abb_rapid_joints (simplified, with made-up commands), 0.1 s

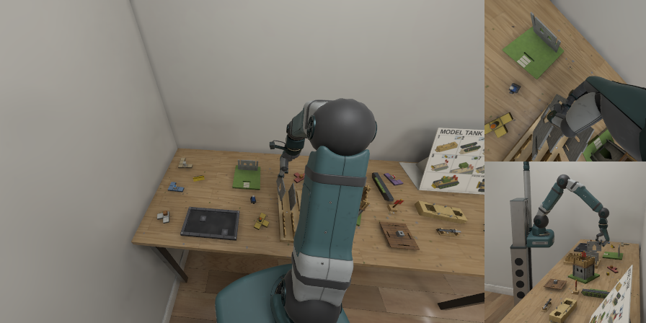R joints 21 26 105 48 -1, 478 -141 930, -56 20 -80, 76 -27 -59, 0, tips 35 36 106, 20 36 106, 6 43 74. Torso joints 598. Base. Camera 18 154 1552, 69 -17 -71, -24 -97 0
MoveAbsJ [20.5,25.9,105.4,48.2,-0.7], v10, fine, tool0;
g_MoveTo 0.0;
Set_thumb [34.8,35.9,106.3];
Set_index [20.4,36.5,106.3];
Set_middle [6.2,43.3,74.0];
Set_torso [598.0];
Set_base [0.0,0.0,0.0];

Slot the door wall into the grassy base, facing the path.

MoveAbsJ [16.0,27.8,101.8,49.9,-9.1], v200, fine, tool0;
Set_thumb [32.4,36.4,106.3];
Set_index [20.4,35.0,105.8];
Set_middle [6.2,43.3,73.9];
